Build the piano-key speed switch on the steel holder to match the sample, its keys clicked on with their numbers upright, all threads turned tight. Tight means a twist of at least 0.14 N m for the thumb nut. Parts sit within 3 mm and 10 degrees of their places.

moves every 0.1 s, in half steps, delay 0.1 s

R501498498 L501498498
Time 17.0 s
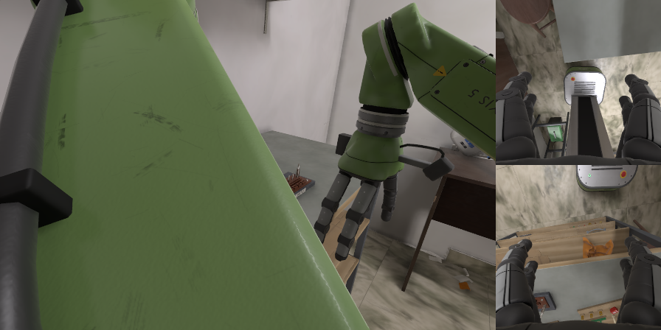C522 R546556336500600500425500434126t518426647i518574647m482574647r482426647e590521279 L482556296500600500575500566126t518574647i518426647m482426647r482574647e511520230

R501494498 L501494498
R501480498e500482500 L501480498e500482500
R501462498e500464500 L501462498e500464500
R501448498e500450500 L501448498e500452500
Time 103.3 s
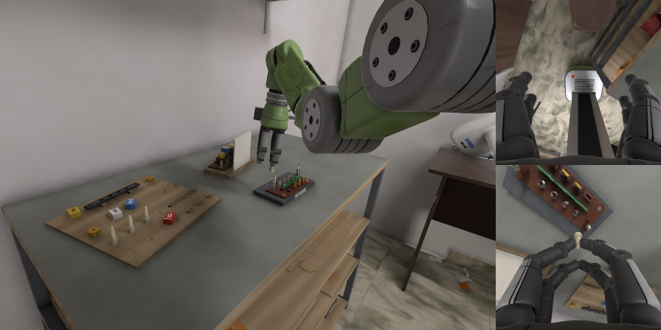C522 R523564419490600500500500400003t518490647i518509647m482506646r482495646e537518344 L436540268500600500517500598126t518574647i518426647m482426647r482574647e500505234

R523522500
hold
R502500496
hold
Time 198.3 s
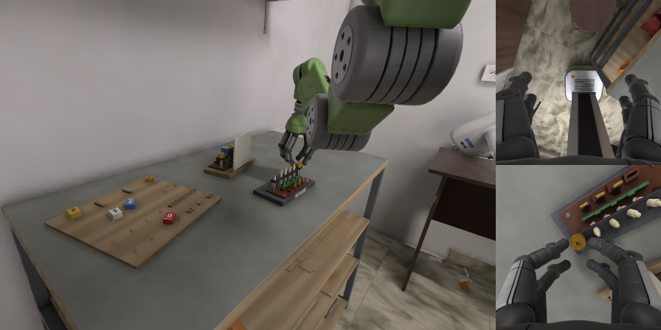C522 R544569443498600506407500462025t518480647i518521646m482520646r482480646e542522364 L436540268500600500517500598126t518574647i518426647m482426647r482574647e500505234

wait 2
Rt500503500i500498500m500498500r500502500
Rt500505500i500492500m500495500r500504500
Ri500491500
Rt501500500i500495500m500495500r500504500
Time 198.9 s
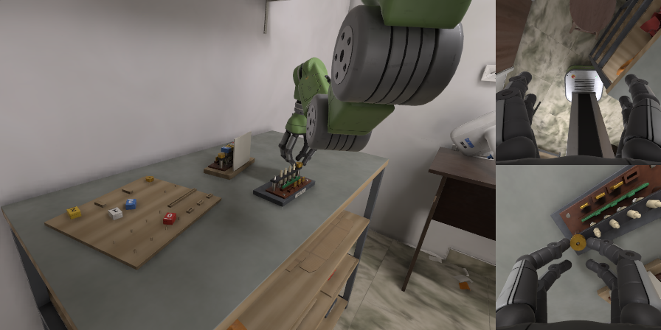C522 R544569443498600506407500463019t518482647i518517647m482516646r482483646e542522364 L436540268500600500517500598126t518574647i518426647m482426647r482574647e500505234

Ri500501499m500495500r500504500
Rm500495500r500504500
Rr500504500
Rt500510496i500484495m500489495r500511495
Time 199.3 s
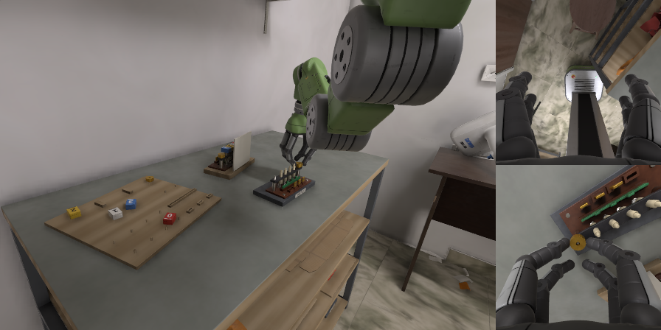C522 R544570443498600506407500463021t519482647i518519646m482511646r482488646e542522364 L436540268500600500517500598126t518574647i518426647m482426647r482574647e500505234

Rt499519492i500471488m500477488r500522488
Rt499525488i500463481m500470481r500529482
R503498498500506500500m500476484r500524485
R509498499500536500500t500525488m500476485r500524486
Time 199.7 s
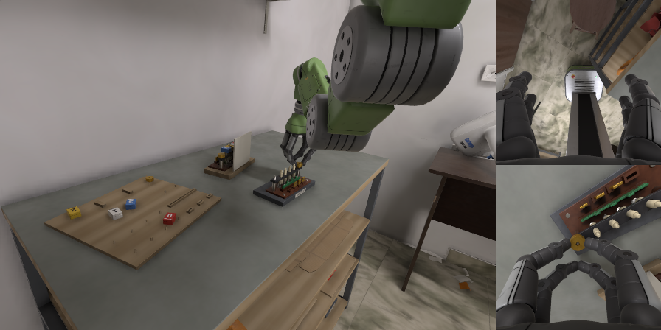C522 R544570443498600506406500467016t518484646i518515646m482504643r482494643e542523364 L436540268500600500517500598126t518574647i518426647m482426647r482574647e500505234

R513498499500570500500
R515498498500590500500
R514498496501590502500
R511498496502570499500
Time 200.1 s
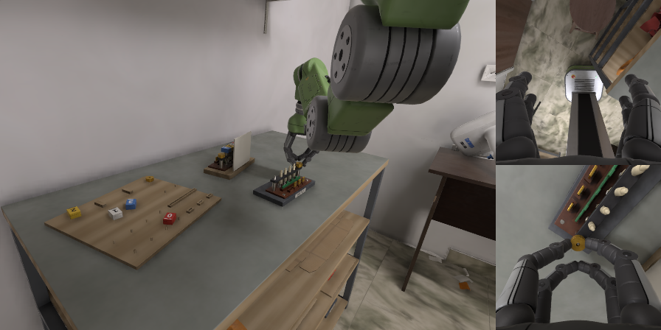C522 R547570443501600506402500520014t518485646i518515646m482504643r482494643e542523364 L436540268500600500517500598126t518574647i518426647m482426647r482574647e500505234

R508498498500544500500
R505498497500522500500
hold
hold
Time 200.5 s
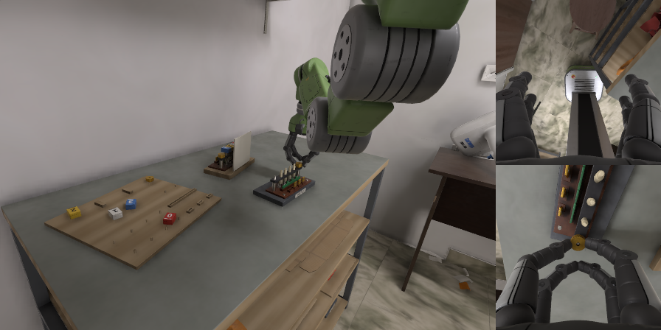C522 R548570443503600506408500540014t518485646i518515646m482504643r482494643e542524364 L436540268500600500517500598126t518574647i518426647m482426647r482574647e500505234

R505498497500522500500t501523488i499465480
R508498493500546500500
R509498492500558500500i499465480
R508498493500556500500i499465480
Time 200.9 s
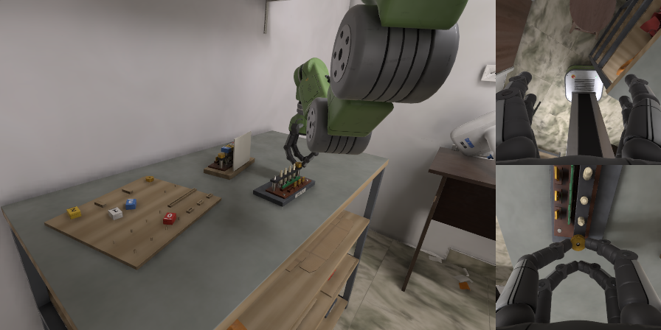C522 R549570442504600505424500565014t518485646i518515646m482504643r482494643e542524364 L436540268500600500517500598126t518574647i518426647m482426647r482574647e500505234

R506498494500544500500i499465480
R504498495501528502500i498465480
R502498496501514502500i498465480
Ri498465480
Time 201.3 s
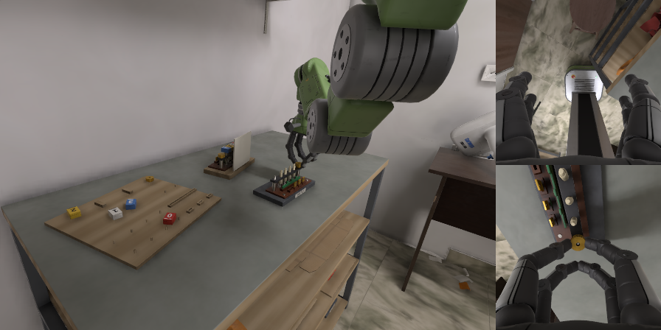C522 R549570441504600504437499578014t518485646i518515646m482504643r482494643e542524363 L436540268500600500517500598126t518574647i518426647m482426647r482574647e500505234

Ri498465480
Ri498465480
R502498496500504500500i498465480
R504498495500524500500i498465480
R505498492500546500500i498465480
